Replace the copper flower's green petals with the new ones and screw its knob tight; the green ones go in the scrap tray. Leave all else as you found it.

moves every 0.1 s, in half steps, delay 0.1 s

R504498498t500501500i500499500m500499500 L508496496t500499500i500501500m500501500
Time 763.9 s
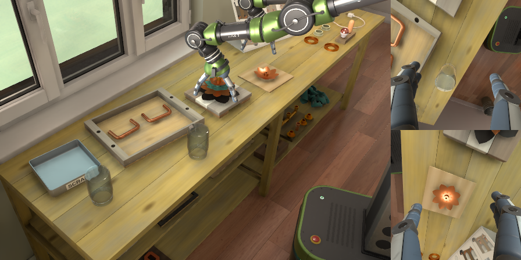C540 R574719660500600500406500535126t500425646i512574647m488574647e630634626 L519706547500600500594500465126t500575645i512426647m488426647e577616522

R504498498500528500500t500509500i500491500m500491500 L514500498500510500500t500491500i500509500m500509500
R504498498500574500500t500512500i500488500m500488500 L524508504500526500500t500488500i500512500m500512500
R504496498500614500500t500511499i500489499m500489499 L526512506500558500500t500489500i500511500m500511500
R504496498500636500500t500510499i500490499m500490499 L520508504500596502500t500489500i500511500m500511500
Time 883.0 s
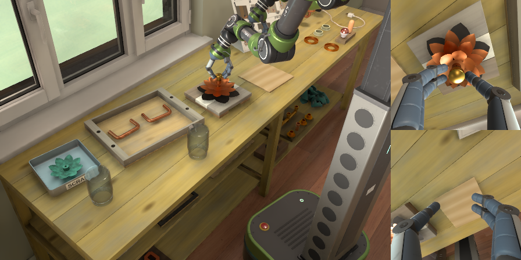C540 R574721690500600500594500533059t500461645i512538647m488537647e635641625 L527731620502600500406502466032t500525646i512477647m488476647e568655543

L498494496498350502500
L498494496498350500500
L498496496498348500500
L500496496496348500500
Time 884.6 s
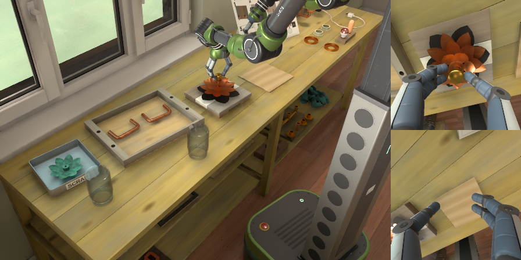C540 R574721690500600500594500533059t500461645i512538647m488537647e635642625 L527730620499600499586501551031t500524645i512477647m488476647e556653542

L504496496502350500500
L504498498502352500500
L502498500504368500500t500495500i500505500m500506500
L502496502504394502500
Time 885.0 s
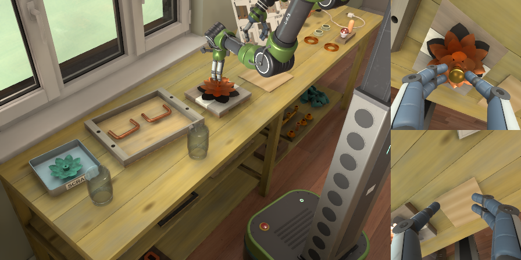C540 R574721690500600500594500533059t500461645i512538647m488537647e635641625 L527730620500600498520502598032t500525646i512477647m488476647e565659530

L502496502504428502500t500499500i500505500m500506500
Li500505500m500506500
L502498500502482500500i500505500m500501500
Lt500496499i500501499m500503499
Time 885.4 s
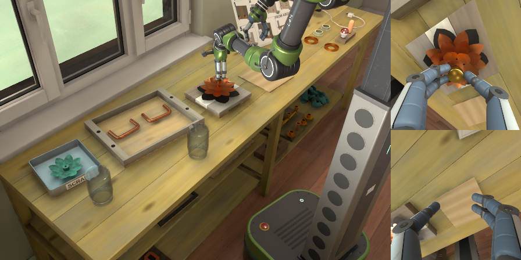C540 R574721690500600500594500533059t500461645i512538647m488537647e635641625 L527730620500600500482500598024t500523646i512482647m488481648e569661526

Lt500493498i500503498m500505498
Lt500493498i500504498
hold
L502498498500516500500t500495499
L502498498500542500500i500505499m500506498
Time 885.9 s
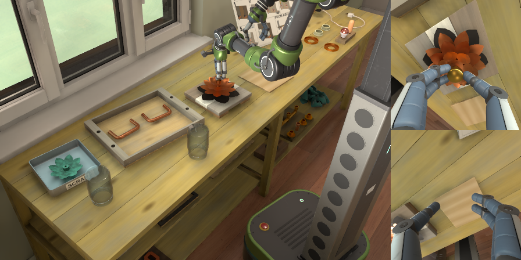C540 R574721690500600500594500533059t500461645i512538647m488537647e635641625 L527730620500600500480500598022t500521645i512482646m488481647e569661526

L502498498500576500500
L502498498500610500500
L500500498500632500500t500494498
L500498498502646498500
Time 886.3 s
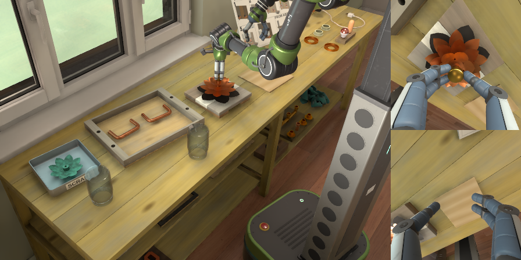C540 R574721690500600500594500533059t500461645i512538647m488537647e635641625 L527730620500600499513501599022t500521646i512483647m488482647e566660528

L500498498502650498500
L500498498502652498500
L500498498502652498500
L500498498500652498500
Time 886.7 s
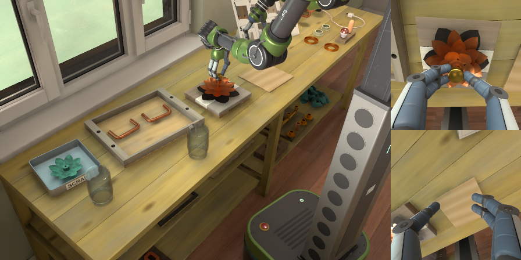C540 R574721690500600500594500533059t500461645i512538647m488537647e635641625 L527730620499600499581501559022t500521645i512483646m488483647e559655538

L500498498500652498500
L500498498498652498500
L500498498498652498500
L500498498498652500500
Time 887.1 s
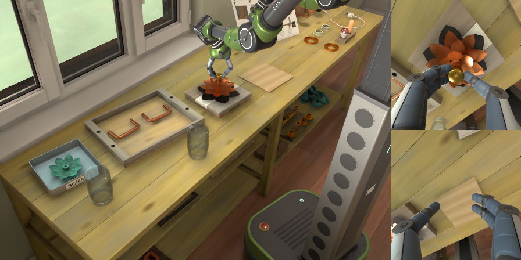C540 R574721690500600500594500533059t500461645i512538647m488537647e635641625 L527730620499600501598501480022t500522645i512483646m488483647e552647552

L498498498498652500500
L498498498498654502500
L498498498498654502500
L498498498498654502500i500502499m500503499
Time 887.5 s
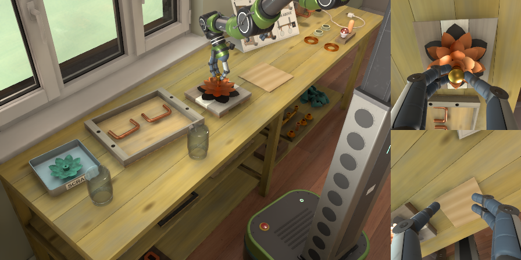C540 R574721690500600500594500533059t500461645i512538647m488537647e635641625 L527730620501600501551501414022t500522645i512483646m488483646e552639563

L498498498500654504500
L498498498500654504500
L498498500500654504500
L498498500500654504500
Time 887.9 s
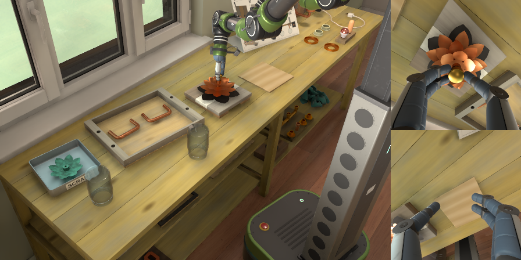C540 R574721690500600500594500533059t500461645i512538647m488537647e635641625 L527730620502600501471501404022t500522645i512483646m488483646e559644560

L498498500502654504500
L498498500502654504500
L500498500502654504500
L500498500504654504500
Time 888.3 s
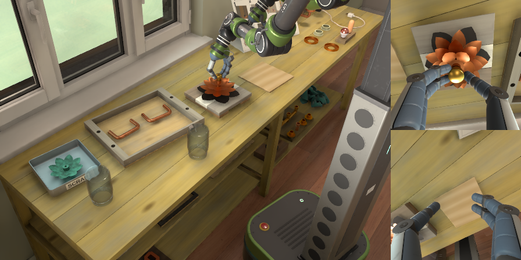C540 R574721690500600500594500533059t500461645i512538647m488537647e635641625 L527731620503600500409502458022t500522645i512483646m488483647e566653547

L500498500504652504500
L500498500506650504500
L500498500506636504500t500496499i500502499m500502499
L500498502506608504500t500499500i500501500m500501500
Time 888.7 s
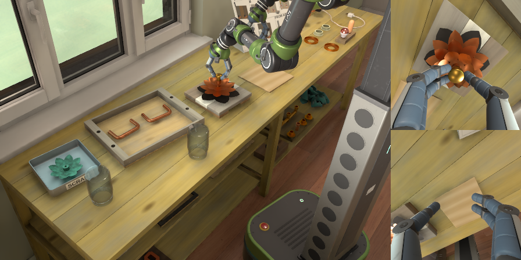C540 R574721690500600500594500533059t500461645i512538647m488537647e635641625 L527731620502600498408503538022t500522645i512483646m488483647e570659533

L500498502506562504500t500501500i500498500m500498500
L500498502504502502500t500503500i500497500m500497500
L500498500502448502500t500504500i500496500m500496500
L500498500502402500500
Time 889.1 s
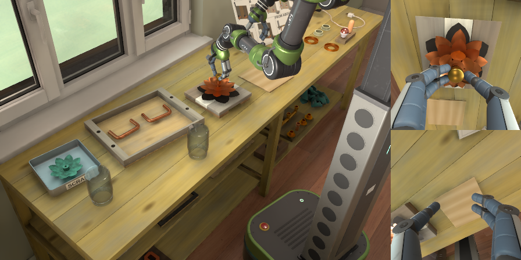C540 R574721690500600500594500533059t500461645i512538647m488537647e635641625 L527731620501600499432501573025t500524645i512481646m488481647e570660528

L500498500502372502500t500500499i500497500m500496500
L498496500500356502500t500499500i500497500
L498494502500350504500
L498494502500348504500
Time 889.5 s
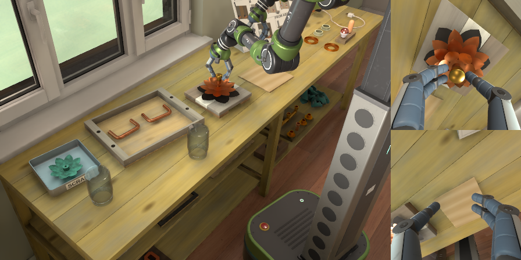C540 R574721690500600500594500533059t500461645i512538647m488537647e635641625 L528731620502600500402502521031t500526645i512477646m488477647e570658535

L498496500500348504500
L498496498498348502500
L498496496498350500500
L498494496498350500500
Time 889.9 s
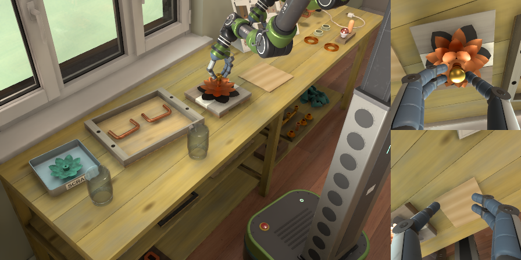C540 R574721690500600500594500533059t500461645i512538647m488537647e635641625 L527731621501600501419501442032t500525646i512476646m488476647e566652550

L498494496498350500500
L498494496496350500500
L498496494496348498500
L500496494498348498500
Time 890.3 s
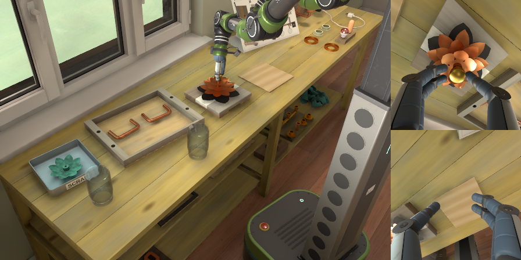C540 R574721690500600500594500533059t500461645i512538647m488537647e635642625 L527731621500600501488501401033t500526646i512476646m488476647e558642562

L500496494498348498500t500498499
L500496494498348498500
L500496494500348498500
L502496494500350498500
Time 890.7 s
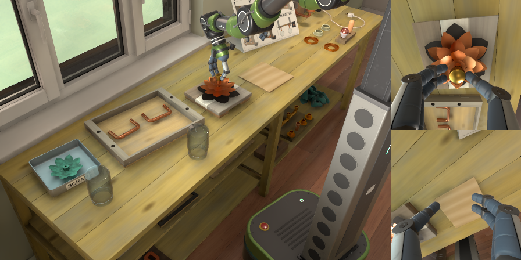C540 R574721690500600500594500533059t500461645i512538647m488537647e635642624 L527731621499600500565501424032t500525645i512476646m488476647e551640562

L502496496500350498500
L504496496500350498500t500498500
L504496496500348498500
L504496496502348498500
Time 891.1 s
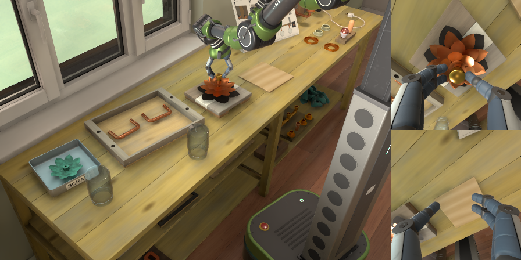C540 R574721690500600500594500533059t500461645i512538647m488537647e635642625 L527731620499600500600501497032t500525645i512476646m488476647e552648550

L504498496502348498500
L504498496502348498500
L504498496502350498500
L502496498504352500500
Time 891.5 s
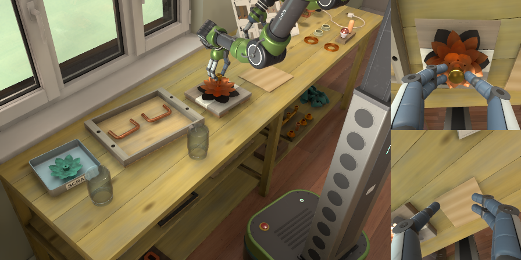C540 R574721690500600500594500533059t500461645i512538647m488537647e635641625 L527731620499600499569502572031t500524645i512476646m488476647e560657536

L502496500504364500500t500501500i500505500m500505500
L502496502504390502500
L502496502504420500500m500505500
L502498502504454500500i500505500m500505500
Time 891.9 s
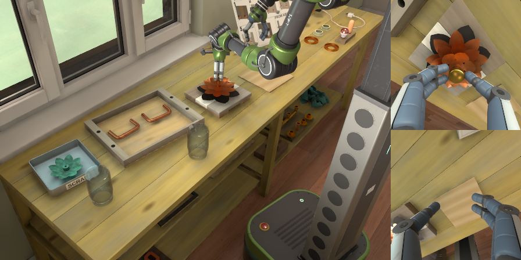C540 R574721690500600500594500533059t500461645i512538647m488537647e635641625 L527730620500600499500501600029t500525645i512479646m488479647e567660528

Li500505500m500505500
Li500505500m500500499
Lt500498500i500501500m500503499
L502498500t500495499i500503498m500505498
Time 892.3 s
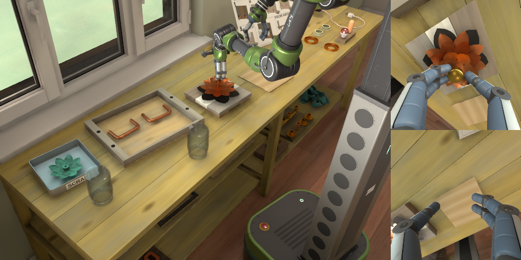C540 R574721690500600500594500533059t500461645i512538647m488537647e635641625 L527730620501600500481500598026t500525645i512483647m488481647e569661526

hold
Lt500496499i500504499m500506499
L502498500500510500500i500504499
L502498500500536500500
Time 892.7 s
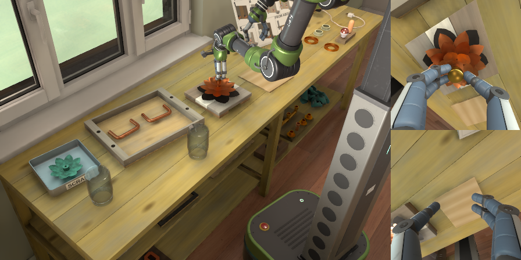C540 R574721690500600500594500533059t500461645i512538647m488537647e635641625 L527730620500600500480500598023t500522645i512483646m488482647e569661526

L502498498500568500500m500506498
L502498498500604500500
L500500500500628500500t500498500i500503499m500504499
L502498500500644500500m500503499
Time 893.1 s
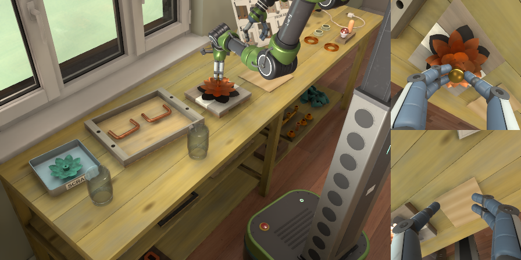C540 R574721690500600500594500533059t500461645i512538647m488537647e635641625 L527730620500600499519501598022t500523645i512484646m488483647e567660528

L502498500502650498500
L502498500502652498500t500497499
L502498500502652496500i500502499
L502498500500652496500
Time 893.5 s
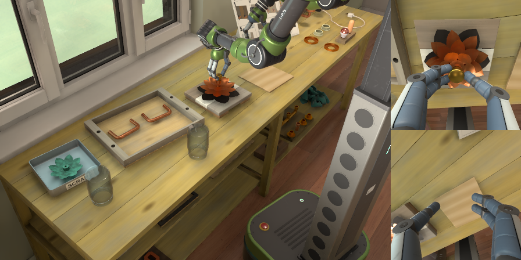C540 R574721690500600500594500533059t500461645i512538647m488537647e635641625 L527730620499600499584502554022t500523645i512484646m488483646e559656538

L502498500500652498500t500496499
L502498498498652498500t500495499m500503499
L502498498498652498500
L502498498498652498500t500496499i500502500
